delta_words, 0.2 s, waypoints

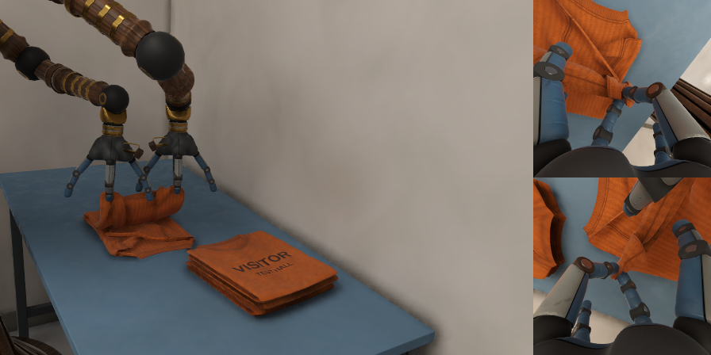R -246 539 1570, 2 100 -9, -22 9 97, 0, tips 0 -21 177, 115 0 177, 1 -3 177, -116 0 177. L -427 538 1460, -3 99 -9, 22 -8 -97, 0, tips 0 16 177, 115 0 177, 0 -4 179, -115 0 177. Base. Camera 1489, 2 30 96, 100 -7 0

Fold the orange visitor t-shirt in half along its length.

R right 13 down 28 near 24 tipaway 0t500526483i501500500m500464468r500500500 L right 14 down 28 near 23 tipnear 1 close 1t500473482i501500499m500542464r500500500 B500500500
